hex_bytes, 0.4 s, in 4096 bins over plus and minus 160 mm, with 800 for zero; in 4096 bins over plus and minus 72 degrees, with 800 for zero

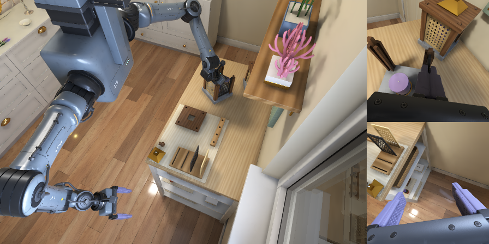R -253 982 215, 62 77 10, 15 1 -99, 94. L 264 1056 997, 66 64 40, 52 0 -86, 4. Base. Camera 2045, -1 84 54, 100 2 0

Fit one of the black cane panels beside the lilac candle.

8008008008008008000007B7803844800800800C31800800800
